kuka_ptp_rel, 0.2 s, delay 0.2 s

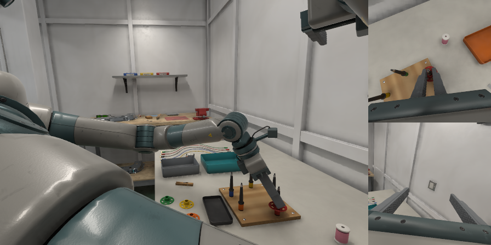R joints 54 57 3 133 -128 85 27, 593 -417 491, 99 8 -7, 8 -99 11, 128. L joints 72 -6 -72 78 -127 78 27, 652 -258 58, 32 -40 -86, -78 -62 -1, 17. Torso joints 674. Camera 105 -462 394, 66 73 -18, 74 -67 -3

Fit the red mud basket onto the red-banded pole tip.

R: PTP_REL {A1 0.19, A2 0.01, A3 -0.07, A4 0.24, A5 0.03, A6 0.20, A7 0.19}
L: PTP_REL {A1 0.04, A2 0.19, A3 0.02, A4 0.57, A5 -0.03, A6 0.22, A7 0.32}
L: GRIP(0.2)
